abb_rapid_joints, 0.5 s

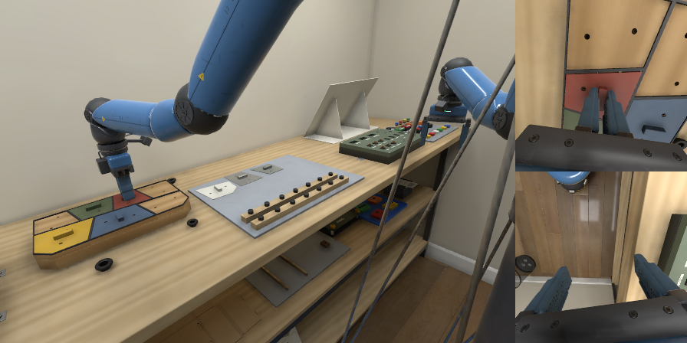R joints 20 9 103 0 -112 28, 456 -353 88, 0 0 -100, 74 67 0, 94. L joints 50 34 60 1 -93 69, 434 638 57, 2 -1 -100, -87 -49 -1, 12. Torso joints 778. Base. Camera -266 372 364, 92 -13 -38, -17 -98 -6
T_ROB_R: MoveAbsJ [20.1,8.8,102.9,0.1,-111.8,27.8], vmax, fine, tool0;
T_ROB_R: g_MoveTo 94.0;
T_ROB_L: MoveAbsJ [50.5,33.5,59.8,1.0,-93.0,69.0], vmax, fine, tool0;
T_ROB_L: g_MoveTo 12.1;
Set_torso [777.5];
Set_base [0.0,0.0,0.0];

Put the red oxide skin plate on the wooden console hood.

T_ROB_L: MoveAbsJ [49.9,34.0,58.5,-0.1,-92.6,69.5], vmax, fine, tool0;
T_ROB_L: g_MoveTo 22.1;
